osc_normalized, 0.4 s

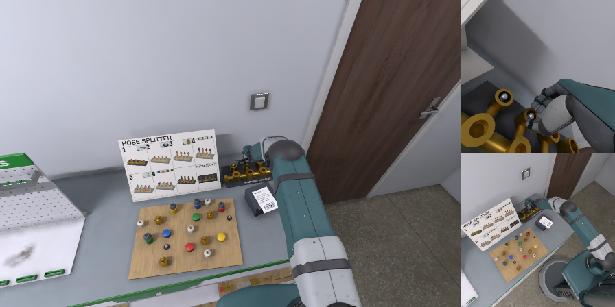R 780 74 65, 9 1 -100, 99 8 9, 22, tips 15 28 124, 24 65 125, 6 65 125. Base. Camera 20 172 928, 69 -1 -73, -2 -100 0

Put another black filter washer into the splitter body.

[-0.130, 0.114, 0.172, -0.013, 0.002, 0.056, 0.56, 0.000, 0.000, 0.000, 0.000, 0.000, 0.000, 0.000, -0.012, 0.000, 0.000, 0.000, 0.000]
